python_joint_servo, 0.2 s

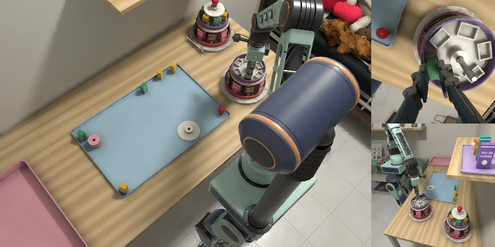R joints 52 36 11 108 -10 37 -75, 370 -328 168, 0 0 -100, 64 -77 0, 18. Torso joints 442. Base. Camera -136 499 1374, 36 -34 -87, -66 -75 2
arm.servo_j([0.915, 0.630, 0.185, 1.882, -0.181, 0.647, -1.314])
arm.gripper.move(0.018)
torso.move(0.442)
base.move(0.000, 0.000, 0.000)

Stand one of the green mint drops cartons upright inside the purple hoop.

arm.servo_j([0.914, 0.631, 0.185, 1.883, -0.181, 0.644, -1.314])
arm.gripper.move(0.027)
